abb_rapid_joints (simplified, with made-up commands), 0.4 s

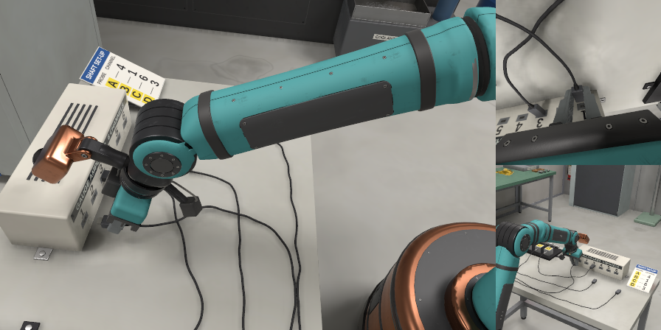R joints 11 21 93 -3 41 6, 913 -169 51, 40 -11 -91, 26 97 0, 19. Camera 824 246 628, -20 -65 -73, -98 19 9
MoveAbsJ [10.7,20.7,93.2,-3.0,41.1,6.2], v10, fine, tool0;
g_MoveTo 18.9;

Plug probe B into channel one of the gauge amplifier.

MoveAbsJ [10.8,23.1,89.7,-2.9,42.2,5.9], v60, fine, tool0;
g_MoveTo 0.0;
